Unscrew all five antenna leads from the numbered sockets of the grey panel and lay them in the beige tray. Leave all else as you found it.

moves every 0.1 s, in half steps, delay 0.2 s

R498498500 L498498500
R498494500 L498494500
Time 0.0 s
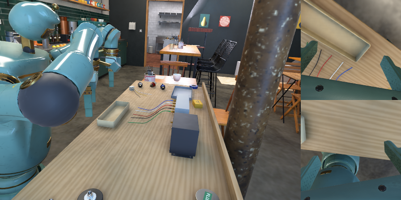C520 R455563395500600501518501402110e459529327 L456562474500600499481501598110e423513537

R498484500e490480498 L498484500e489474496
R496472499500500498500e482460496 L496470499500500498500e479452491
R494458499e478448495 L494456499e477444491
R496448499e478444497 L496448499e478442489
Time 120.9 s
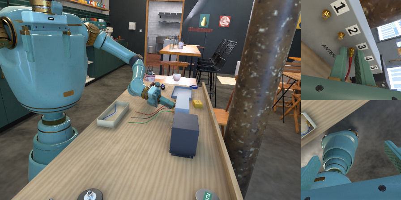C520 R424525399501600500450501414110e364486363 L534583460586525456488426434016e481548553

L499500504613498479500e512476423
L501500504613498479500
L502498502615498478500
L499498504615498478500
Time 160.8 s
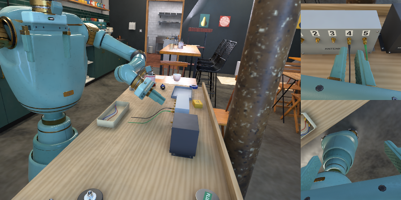C520 R424525399501600500450501414110e364485363 L523576453586548486473522406016e485540533

L526522495581496474500
L521512496582500481500
L513504499564500487500
L506500499538500494500
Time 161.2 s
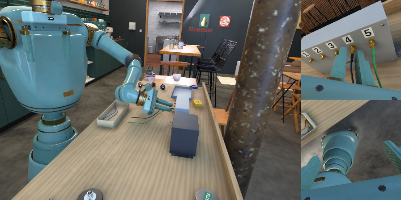C520 R424525399501600500450501414110e364485363 L531582452596527511488571431016e479543516

L502500500517500497500
hold
L500500500
hold
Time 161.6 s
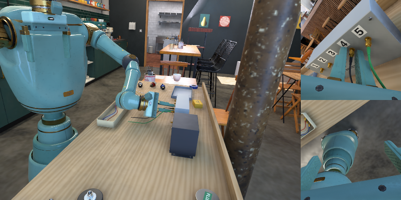C520 R424525399501600500450501414110e364485363 L532583452597519517492586450016e476544509

hold
hold
hold
hold
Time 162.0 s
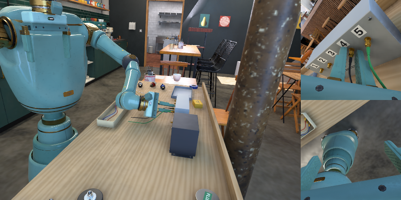C520 R424525399501600500450501414110e364485363 L533583452597519517492586450016e476543508

L498498500502500500495
hold
L500498502500500500497
hold
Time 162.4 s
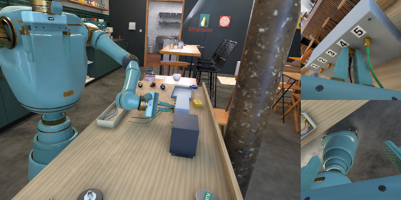C520 R424525399501600500450501414110e364485363 L532583452597519517491587451011e476543508

L500498502500500500497
hold
L500500502489500502500
L500500502468500505500
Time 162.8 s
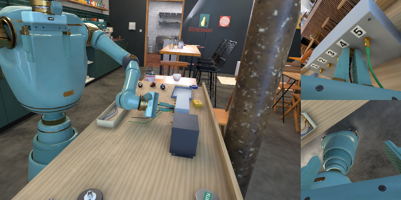C520 R424525399501600500450501414110e364485363 L532583452597520517491587451008e476543509

L500502500440500512500e521492537
L500502500413500516500
L500502500393500520500
L500502500387498523500
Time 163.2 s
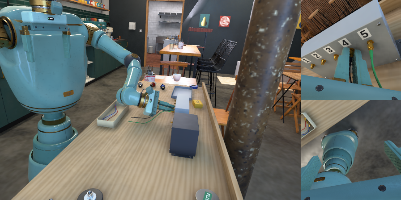C520 R424525399501600500450501414110e364485363 L532583452595529509487566426008e478543513

L500502500387498523500e515510583
L500502498387498523500
L500500498389498523500
L498500498389498523500
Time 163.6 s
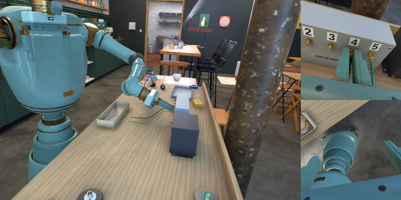C520 R423525400501600500450501414110e364486363 L533583451590538479482488402008e483544530

L498498498399498521500e481534551
L498498498421498518500
L498498498446498511508
L500500500476500505500
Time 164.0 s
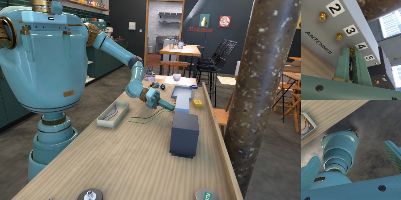C520 R424525400501600500450501414110e364486363 L533582451586523454489421440008e480550544

L500500500495500503500
L500500502
L500500502513500499500
L500502502534500493500
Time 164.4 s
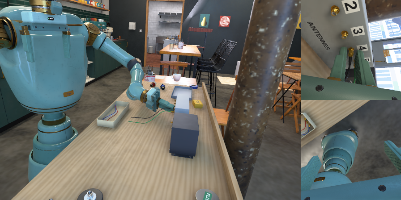C520 R424525399501600500450501414110e364486363 L533582451585518451492412454016e478553547

L500500500560498488500
L498500500587498484500e522462456
L500500502605500480500
L501500504611500479500
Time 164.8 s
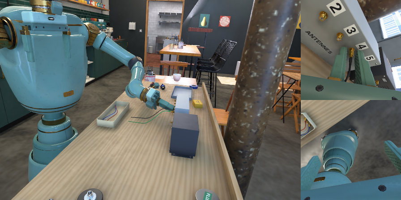C520 R424525399501600500450501414110e364486363 L533583451587528459488432428016e480550544

L499500504615500480500
L499498504613498479500e494482413
L500498502611498477500
L500496502613500477500
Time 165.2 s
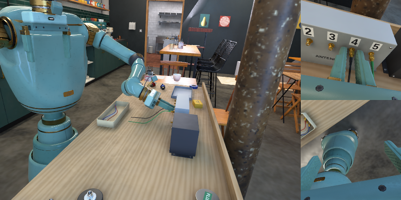C520 R424525399501600500450501414110e364485363 L533583451591538487482509402016e483544530

L498496502602498481500
L498496502579498484500
L498496502552500489495
L500498502524500495500
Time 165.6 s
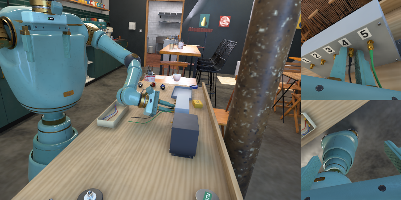C520 R424525399501600500450501414110e364486363 L532583452596523515490581442015e477543510

L500498502506500499497
hold
L500498502498500500497
hold
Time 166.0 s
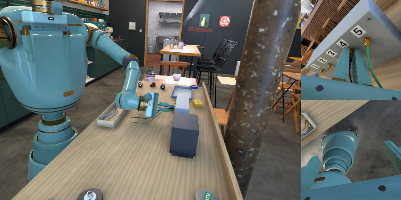C520 R424525399501600500450501414110e364486363 L532583452597519517491587451008e476543509

L500498502489500502500
L500500500468500507500
L500500500440500512500e521492535
L500502500413500516500
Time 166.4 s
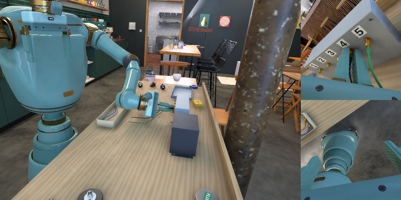C520 R424525399501600500450501414110e364486363 L532583452597521515490583446008e476543509

L498502500393498520500
L498502500387498523500
L498502498389500523500e513508583
L498500498389500523500
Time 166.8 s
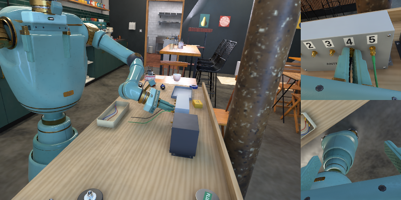C520 R424525399501600500450501414110e364486363 L533583451593536495483530406008e481543521

L498500498389498523500
L498498498387498523500e486532566
L498498498399498521500
L498498498421498518500
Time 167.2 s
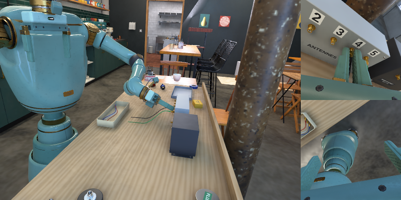C520 R423525400501600500450501414110e364485363 L533583451587530460485439422008e481548542

L498498500448498511508
L498498500476498505500
hold
hold
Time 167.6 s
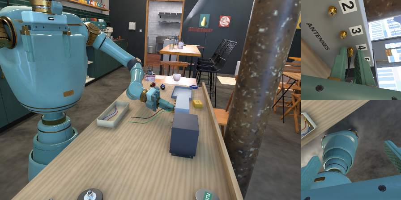C520 R424525399501600500450501414110e364485363 L533582451585518451491412453016e478553546

L500500502513500499500
L500500500534500495500
L502500500560500488500e522468476
L500502502588500482500
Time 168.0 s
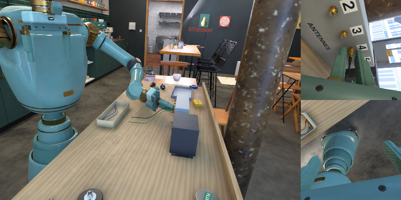C520 R424525399501600500450501414110e364485363 L533582451586522453490417444016e479552546

L499502504605500480500
L499502504613500479500
L500500502613498479500e504474417
L500498502613498479500
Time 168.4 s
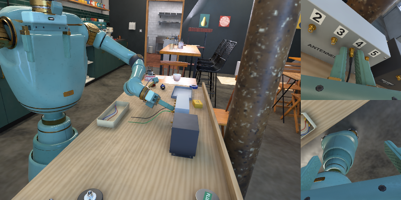C520 R424525399501600500450501414110e364485363 L533583451589535471483466407016e482546539

L500496502611498479500
L499496504613498477500
L498496502603498479500
L498496500579498484500
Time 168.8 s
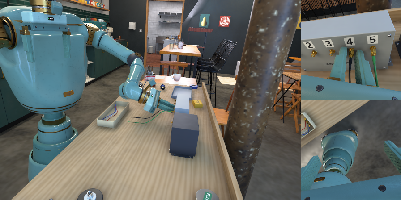C520 R424525399501600500450501414110e364485363 L533583452594533502485549414016e481542521

L498498502551500491495
L498498502523500497500
L500498502506500499497
hold
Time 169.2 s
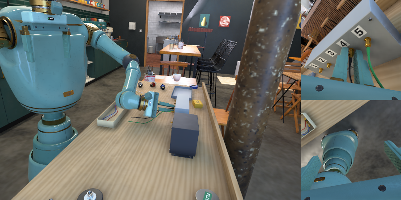C520 R424525399501600500450501414110e364485363 L532583452597519516491586451011e476543509

L500498502498500500497
hold
L500498500489500502500
L500500500468500505500e513492517
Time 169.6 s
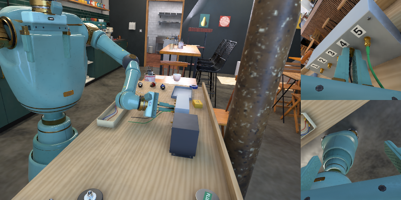C520 R424525399501600500450501414110e364485363 L532583452597519517491587451008e476543509

L500500500440500512500
L500502500412500518500
L500502500393500520500
L500502498387498521500
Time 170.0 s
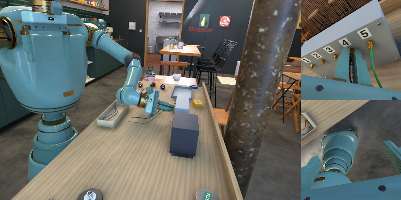C520 R424525399501600500450501414110e364486363 L532583452595531506485559421008e480542517

L500502498387498523500e513508581
L498500498387498523500
L498500498387498523500
L498498498389498523500
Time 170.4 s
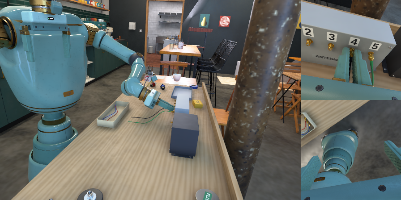C520 R423525400501600500450501414110e364486363 L532583451590538479482488402008e483543530

L498498498399498521500e483534552
L498498498421498518500
L500498498448500511508
L500498500476500505500
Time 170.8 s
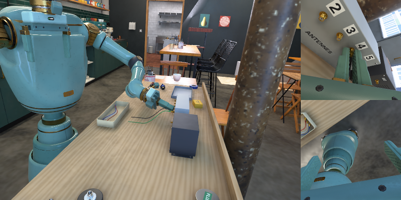C520 R424525400501600500450501414110e364486363 L533582451586523454489421440008e480549544

hold
hold
hold
L498500500
hold
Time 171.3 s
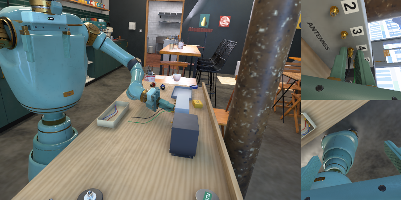C520 R424525399501600500450501414110e364486363 L533582451585518451492412454016e479553547

hold
hold
L500500502523500497500
L500502502549498490500
L500500502577498484500e520464463
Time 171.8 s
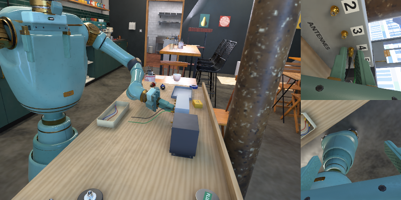C520 R424525399501600500450501414110e364486363 L533583451585519451492413452016e479552546

L502500502600500481500
L502500502611500481500
L499502504613498479500
L499500504615498478500
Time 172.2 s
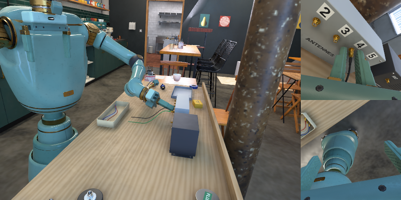C520 R424525399501600500450501414110e364485363 L533583451588534468484458411016e483545536

L499498504613500479500e490486414
L500496502611498479500
L500494502609498478500
L498496502590498482500
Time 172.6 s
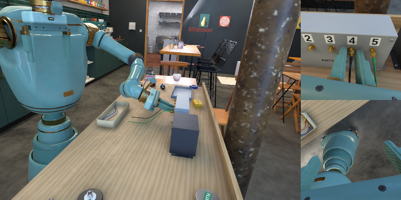C520 R424525399501600500450501414110e364486363 L532583452593536496483531407016e482543523

L498496502564500487495
L498496502532500495500
L500498502511500498496
L500498502502500500497
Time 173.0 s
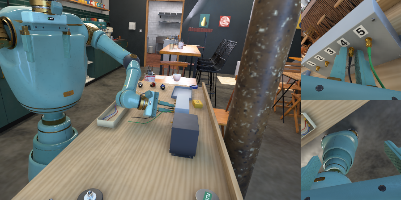C520 R424525399501600500450501414110e364486363 L532583452597521516491584447014e476543509

hold
L500498500498500500497
hold
hold
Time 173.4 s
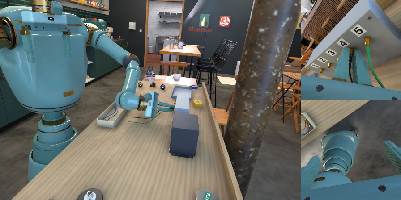C520 R424525399501600500450501414110e364486363 L532583452597520517491587451008e476543509

L500498500496500499500
L500498500477500503500
L500500500453500510500e516492528
L500500500423500516500
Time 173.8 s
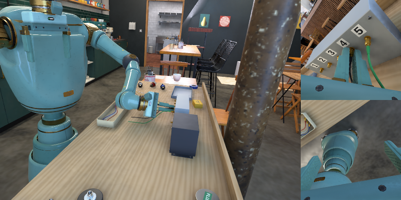C520 R424525399501600500450501414110e364486363 L532583452597520516491585448008e477543510

L500500500400498519500
L500502498389498519500
L500500498387498521500e519506582
L500500498387498521500
